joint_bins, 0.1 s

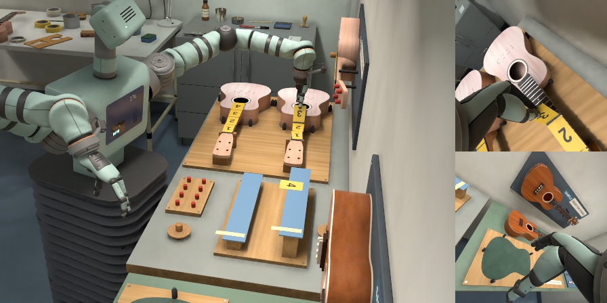R joints 54 136 -39 124 123 -62 55, 381 -433 287, 0 0 -100, 97 -25 0, 81, tips 13 -10 103, 18 89 104, 3 90 105. L joints 79 93 -81 68 -112 104 -111, 467 574 127, 14 -50 -85, 31 -80 52, 0, tips 12 -35 105, 14 -44 106, 5 -37 59. Torso joints 238. Base. Camera 1005 -1164 934, -38 79 -49, 90 44 2

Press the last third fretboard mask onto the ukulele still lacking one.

128 128 128 128 128 128 128 255 128 128 128 128 128 128 128 128 128 129 126 125 130 118 129 134 0 128 128 128 128 128 128 128 128 128 128 128 128 128
